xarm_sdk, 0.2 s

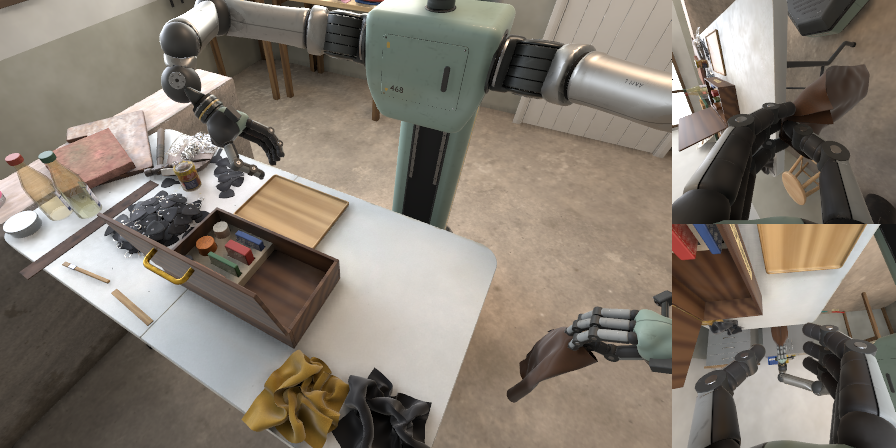R 479 -218 233, -5 74 -67, -100 -4 4, 44, tips 0 -31 145, 23 30 147, 0 30 146, -23 30 147. L 499 467 102, -3 -76 -65, 7 65 -76, 0, tips 0 8 145, 23 3 144, 0 -8 149, -23 2 144. Base. Camera 945 252 729, -57 -36 -74, -49 87 -4
right.set_servo_cartesian([478.8, -218.3, 232.5, 176.4, 48.1, -90.6])
right.set_gripper_position(294)
right.move_thumb(0.0, -31.3, 145.2)
right.move_index(23.0, 29.5, 146.8)
right.move_middle(0.0, 30.0, 146.5)
right.move_ring(-23.0, 29.6, 146.6)
left.set_servo_cartesian([499.4, 467.2, 102.3, -130.5, 2.2, 176.0])
left.set_gripper_position(0)
left.move_thumb(0.0, 8.3, 145.0)
left.move_index(23.0, 3.1, 144.3)
left.move_middle(0.0, -7.8, 149.5)
left.move_ring(-23.0, 2.2, 144.2)
base.move(0.0, 0.0, 0.0)

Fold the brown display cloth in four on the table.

right.set_servo_cartesian([479.1, -218.4, 232.3, 176.4, 48.1, -90.7])
right.set_gripper_position(298)
right.move_thumb(0.0, -32.0, 145.0)
right.move_index(23.0, 29.4, 146.3)
right.move_middle(0.0, 30.4, 146.4)
right.move_ring(-23.0, 29.4, 146.5)
left.set_servo_cartesian([498.1, 462.9, 127.4, -130.7, 3.4, 177.0])
left.move_thumb(0.0, -3.2, 139.7)
left.move_index(23.0, 2.9, 144.5)
left.move_middle(0.0, 4.7, 144.3)
left.move_ring(-23.0, 2.5, 144.0)
